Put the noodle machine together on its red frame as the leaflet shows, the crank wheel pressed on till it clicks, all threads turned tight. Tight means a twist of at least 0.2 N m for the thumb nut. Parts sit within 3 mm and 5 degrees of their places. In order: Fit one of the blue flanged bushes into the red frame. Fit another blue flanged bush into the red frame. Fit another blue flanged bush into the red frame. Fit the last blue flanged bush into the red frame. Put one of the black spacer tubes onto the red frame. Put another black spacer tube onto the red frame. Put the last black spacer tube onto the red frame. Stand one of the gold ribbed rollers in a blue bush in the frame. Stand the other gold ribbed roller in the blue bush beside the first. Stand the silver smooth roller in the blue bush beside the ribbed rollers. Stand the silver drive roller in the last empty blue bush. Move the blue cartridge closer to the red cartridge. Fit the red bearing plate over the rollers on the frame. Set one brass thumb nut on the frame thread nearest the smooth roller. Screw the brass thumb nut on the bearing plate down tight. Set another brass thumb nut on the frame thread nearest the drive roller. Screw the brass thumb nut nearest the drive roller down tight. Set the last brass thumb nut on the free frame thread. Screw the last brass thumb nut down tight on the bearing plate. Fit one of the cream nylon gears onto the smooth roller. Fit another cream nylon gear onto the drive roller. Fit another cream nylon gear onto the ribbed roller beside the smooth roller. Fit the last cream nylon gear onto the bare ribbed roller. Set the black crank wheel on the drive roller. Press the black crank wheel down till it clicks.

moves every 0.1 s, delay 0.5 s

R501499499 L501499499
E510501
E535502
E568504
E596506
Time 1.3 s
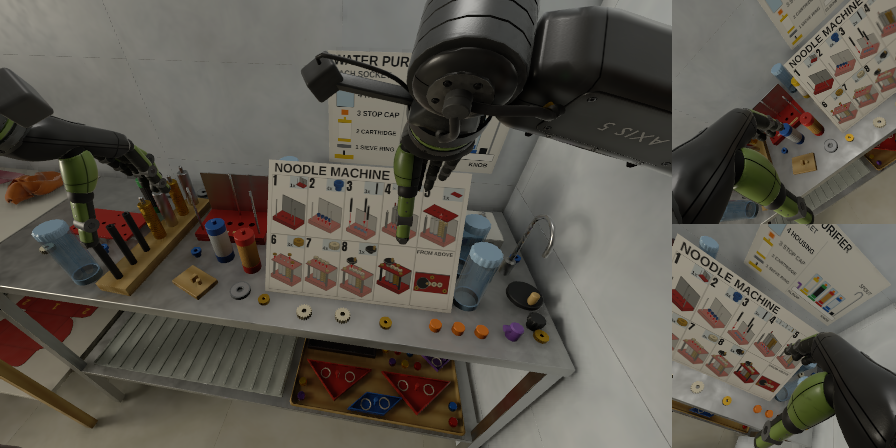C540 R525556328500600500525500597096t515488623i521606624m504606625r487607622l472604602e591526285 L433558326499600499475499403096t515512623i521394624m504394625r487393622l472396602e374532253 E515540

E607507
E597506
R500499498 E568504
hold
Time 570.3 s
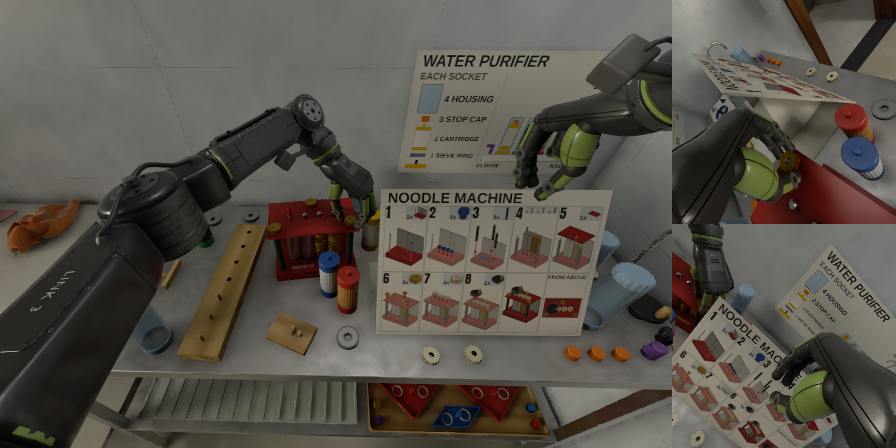C543 R568556329500600500485500599013t515533624i524560626m507561625r490540566l478539559e628533260 L508604365500600500406499533022t517472624i524434626m506435625r490457556l478459551e445558314 E501543

L500499498500462499500t499501500r500501505e495473497
L500499499499463499500r500501505l500500503e502481499
L499499499499463499500t499500500r500500502l500500502e506500502
L499500499499459500500r500500502e511512504
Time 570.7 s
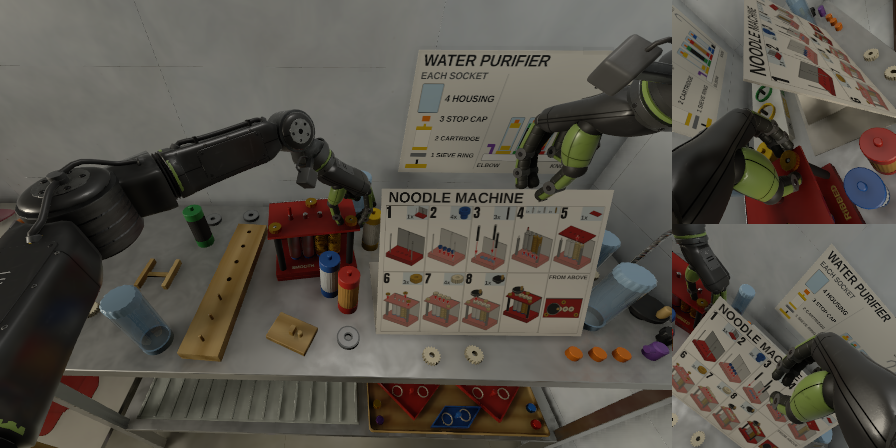C543 R568556329500600500485500599013t515533624i524560626m507561625r490540566l478539559e628533260 L508604364499600500402499478028t517474624i523430626m506432625r490458557l478459552e428554312 E501543

L499498499500452500500
L500498499500449500500l501500501
L500498499500448500500
L500499499500448500500
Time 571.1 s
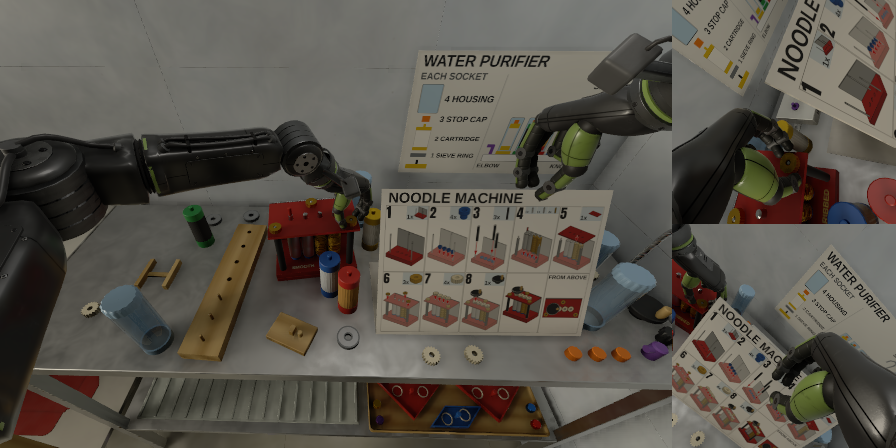C543 R568556329500600500485500599013t515533624i524560626m507561625r490540566l478539559e628533260 L508604364500600500429500430028t516475624i523432625m506432625r490459564l478460558e424545311 E501543

L499499498499448501500e551501502
L498499498499448501500
L499499498499448500500
L499500497499451500500
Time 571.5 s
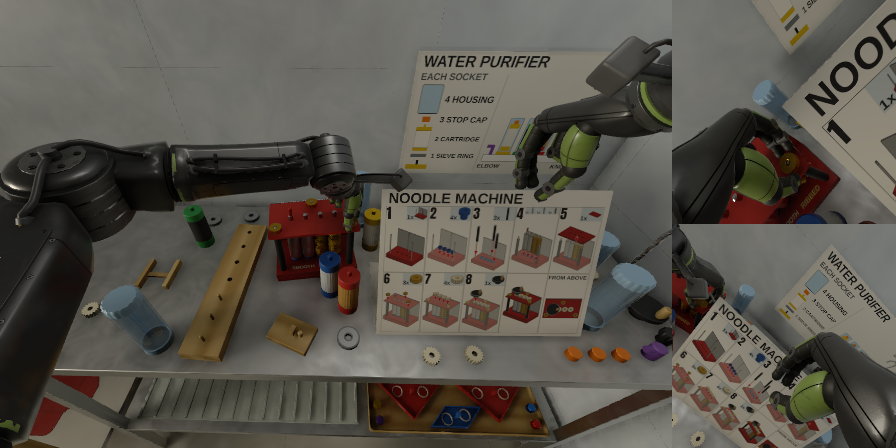C543 R568557329500600500485500599013t515533624i524560626m507561625r490540566l478539559e628533260 L509604364500600500487500401028t515475624i523432625m506432625r490460566l479461559e433547313 E501543

L499500497499455500500
L499500497499464500500
L499500497500479500500
hold
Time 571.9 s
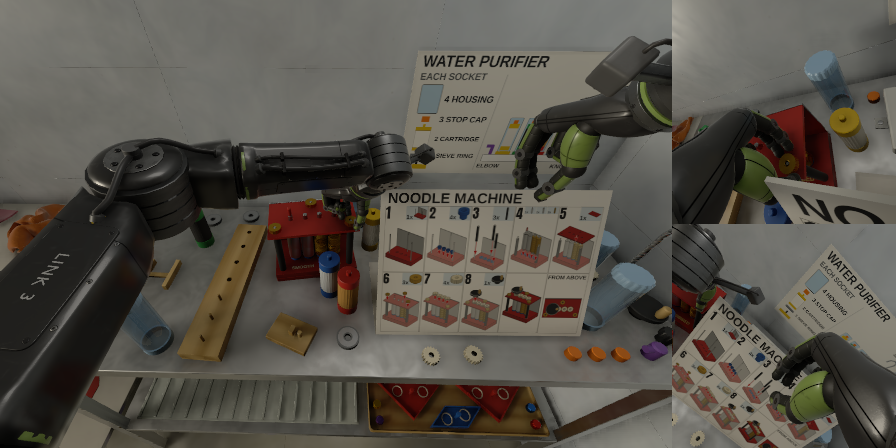C543 R568557329500600500485500599013t515533624i524560626m507561625r490540566l478539559e628533260 L508604364500600501560500420028t515475624i523432625m506432625r490459566l479461560e452548314 E501543

hold
hold
hold
L499499499500501500500t500495500i500505500m500505500
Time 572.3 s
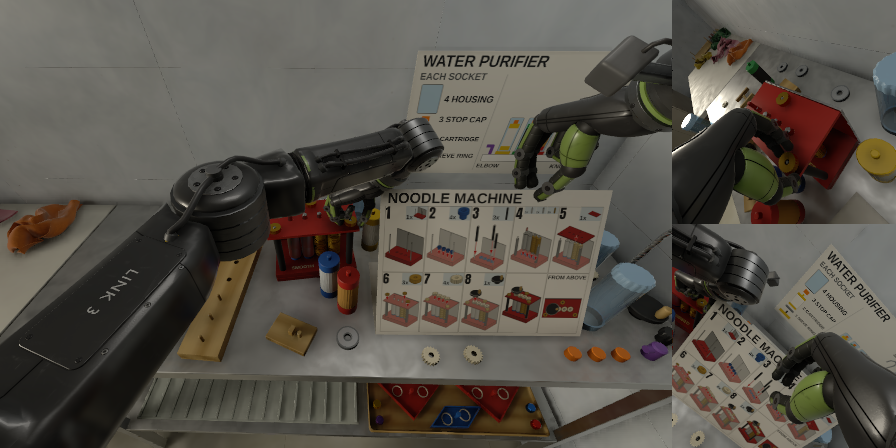C543 R567557329500600500485500599013t515533624i524560626m507561625r490540566l478539559e627533260 L508604364500600500596500473028t515475624i523432625m506432625r490459566l479461560e472553310 E501543

L499498499500502500500
L499498499500504500500t500495500i500505500m500505500
L499499499500507500500t500498500i501500500m500504500e495495501
L498499499500520500500t500496499i500503499m500502499
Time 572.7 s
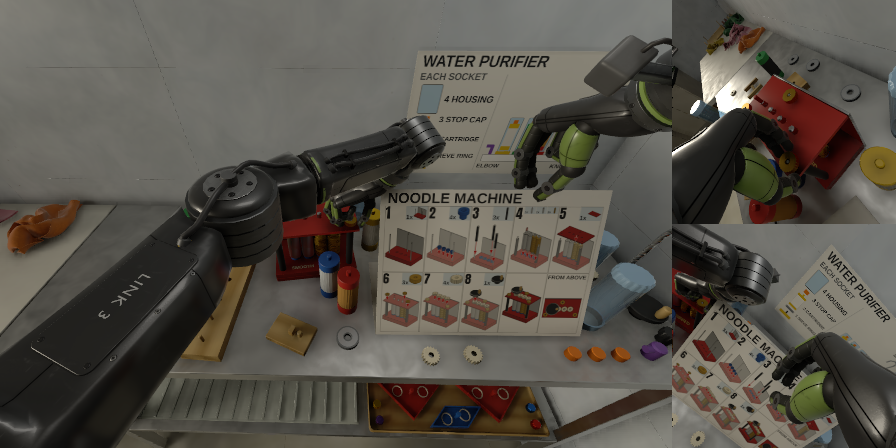C543 R567556329500600500485500599013t515533624i524560626m507561625r490540566l478539559e627533260 L508604364500600500598500479028t515475624i523432625m506432625r490459566l479461560e474553310 E501543

L499498500500535500500t501491497i499505498m500504497r500500497l500500497
L498498500501544500500t500493498i499504499m500503498
L498498500501549499500t500493498r500500497e453490508
L499498500500551499500t500491498i499504499m500504499r500500497l501500498
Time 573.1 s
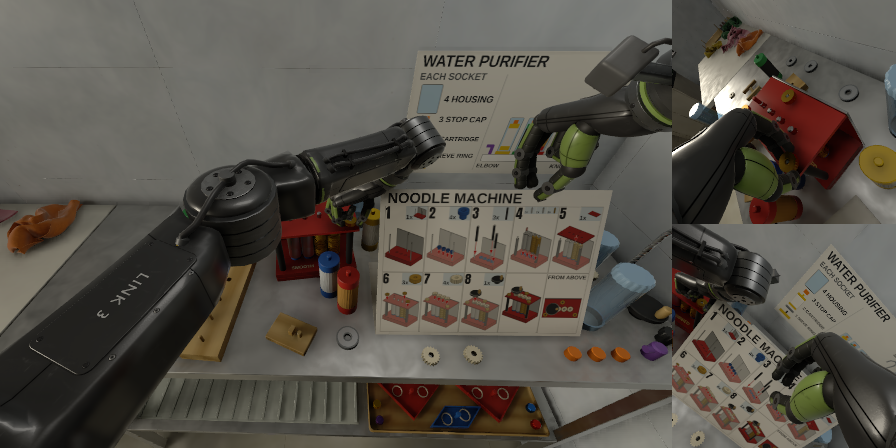C543 R567556329500600500485500599013t515533624i524560626m507561625r490540566l478539559e627533260 L508604364500600500597500476020t515471625i524435626m506436626r490459566l479461560e473553310 E501543

L499497501501551500500t501490497l501499498
L499497500501551500500t501488497i499505499m500505498r500500497l501499498e455497498
L499497500501551499500r500500497l500500498
L499497501500551499500l500500498
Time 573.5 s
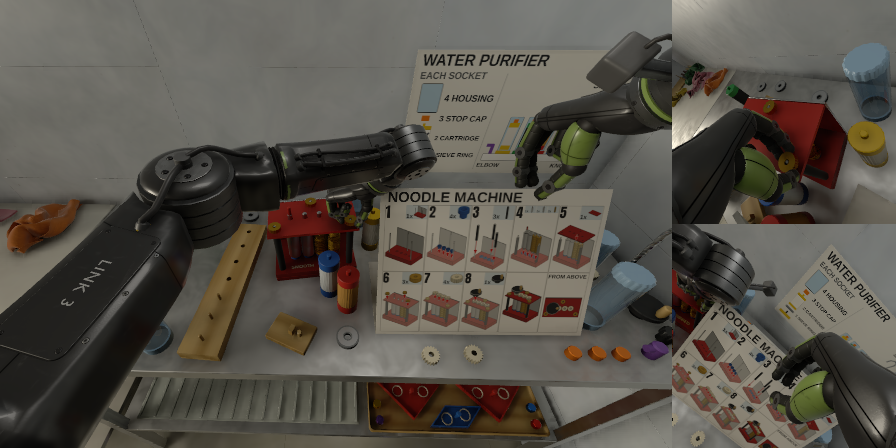C543 R567556329500600500485500599013t515533624i524560626m507561625r490540566l478539559e627533260 L508604364500600500577500436019t515470624i524436625m506437625r490460564l479460557e459549314 E501543

L499498501500549499500r500499497l500500498e470504494
L500497501501547499500t500488496l500499498
L500497500501542499500e487507497
L500497500501539499500
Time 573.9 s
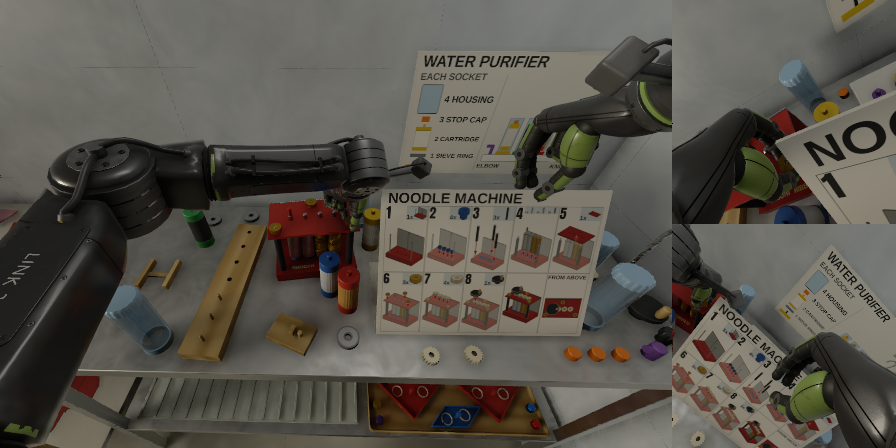C543 R568556329500600500485500599013t515533624i524560626m507561625r490540566l478539559e628533260 L508605364499600500512500401018t516470624i523436625m506437625r490460561l479460555e439547314 E501543

L500497501501538499500r499499499l500499499
L499498500500539499500
L499498500500539500500e518513504
L499498500500542500500
